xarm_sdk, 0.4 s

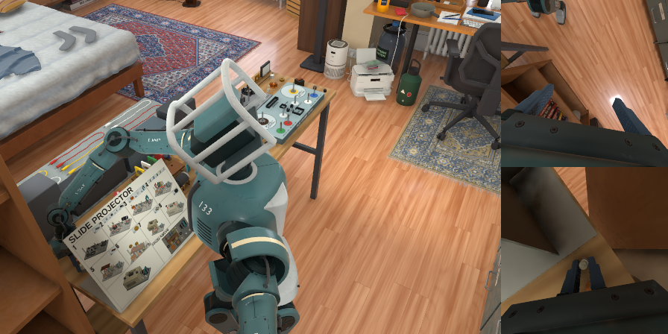R 535 -184 23, -13 31 -94, 93 36 -1, 16. L 390 467 150, 0 0 -100, 1 100 0, 110. Base. Camera 175 757 1201, -17 -73 -67, -97 24 -1
right.set_servo_cartesian([534.6, -183.8, 22.7, -179.5, -19.9, 111.2])
right.set_gripper_position(127)
left.set_servo_cartesian([389.9, 467.4, 150.5, -179.8, 0.0, 179.4])
left.set_gripper_position(850)
base.move(0.0, 0.0, 0.0)

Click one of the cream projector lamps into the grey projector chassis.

right.set_servo_cartesian([534.7, -183.9, 29.4, -179.6, -19.9, 111.2])
right.set_gripper_position(0)
left.set_servo_cartesian([389.9, 467.5, 150.5, -179.8, 0.0, 179.4])
